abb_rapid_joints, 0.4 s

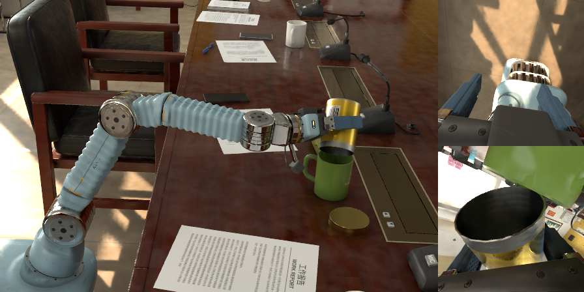R joints 91 1 -14 75 100 32 -132, 38 -882 929, 29 -96 -3, 77 26 -58, 81. L joints -22 8 1 74 -19 105 19, 424 202 839, 0 0 -100, 0 -100 0, 94. Torso joints 182. Camera -1200 -589 1483, 89 0 -45, 2 -100 4
T_ROB_R: MoveAbsJ [91.2,0.9,-14.2,74.7,99.8,32.0,-131.8], vmax, fine, tool0;
T_ROB_R: g_MoveTo 81.1;
T_ROB_L: MoveAbsJ [-21.5,8.3,1.2,73.8,-19.3,105.2,18.9], vmax, fine, tool0;
T_ROB_L: g_MoveTo 94.0;
Set_torso [181.6];

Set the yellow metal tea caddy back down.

T_ROB_R: MoveAbsJ [87.7,1.7,-13.0,67.9,68.0,28.0,-117.7], vmax, fine, tool0;
T_ROB_R: g_MoveTo 71.6;
